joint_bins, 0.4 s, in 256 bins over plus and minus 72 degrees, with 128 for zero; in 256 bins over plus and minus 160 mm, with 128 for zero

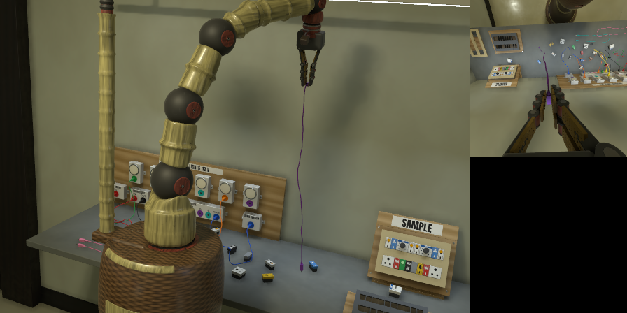R joints 31 8 9 59 8 93 -30, 548 -273 817, 23 1 -97, 1 100 1, 11. Torso joints 433. Base. Camera -1087 -596 968, 91 32 -27, 35 -93 8

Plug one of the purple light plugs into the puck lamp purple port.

126 127 137 139 128 109 128 0 128 128 128 128
